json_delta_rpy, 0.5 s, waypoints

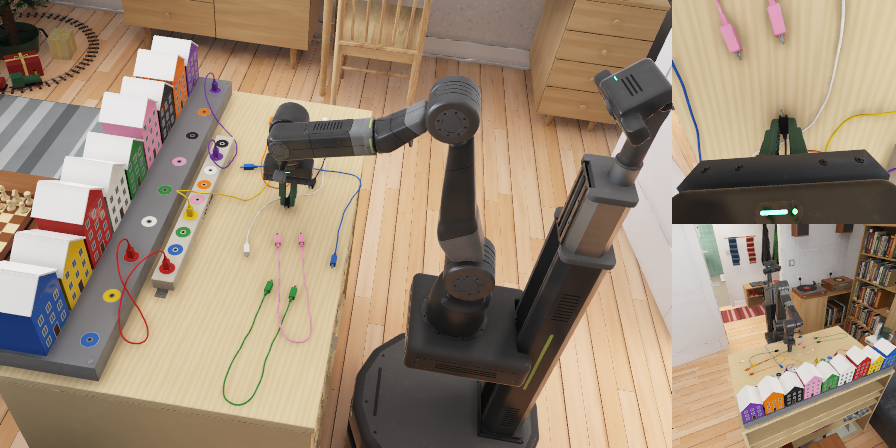R 510 -82 887, 0 0 -100, 100 4 0, 12. Base. Camera 299 1066 1962, 6 -71 -70, -99 -15 7

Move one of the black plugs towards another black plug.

{"arm": {"position": {"x": -0.9, "y": 0.6, "z": -5.5}, "rotation": {"roll": -0.2, "pitch": 0.1, "yaw": 0.1}, "grip": 0.24}, "base": {"forward": -0.1, "left": 0.0, "turn_left": 0.0}}
